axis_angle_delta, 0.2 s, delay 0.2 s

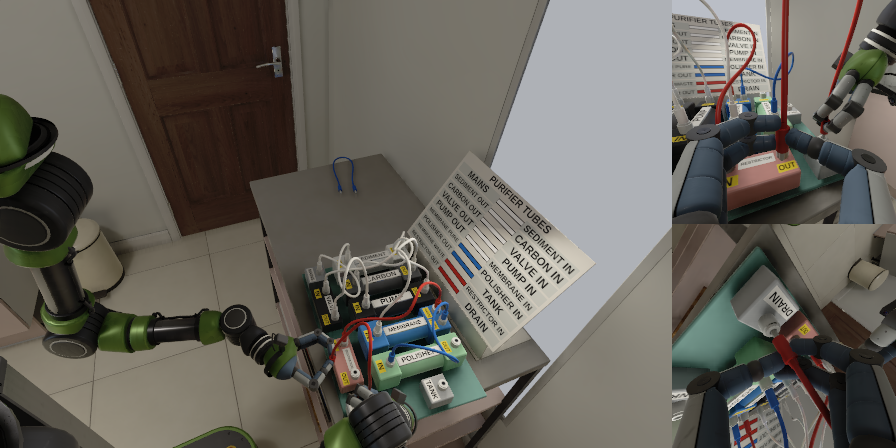R 512 -113 937, 1 65 -76, -73 52 44, 0, tips 0 -7 126, 12 13 131, -12 -4 125. L 475 -27 976, 90 -45 -1, -44 -89 -8, 4, tips 0 10 125, 12 -11 130, -12 -12 131. Base. Camera 309 -374 1757, 30 65 -70, 91 -42 1

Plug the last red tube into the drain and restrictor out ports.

right position: 0.0 0.0 -0.5; rotation: -0.17 0.98 -0.06 0.1; gripper: 0.0; thumb: 0.0 2.0 -1.7; index: 0.0 -2.5 -1.5; middle: 0.0 -0.8 -0.7
left gripper: 0.0; thumb: 0.0 -1.9 -1.4; index: 0.0 1.8 -1.2; middle: 0.0 2.0 -1.4
base: 0.0 0.0 0.0
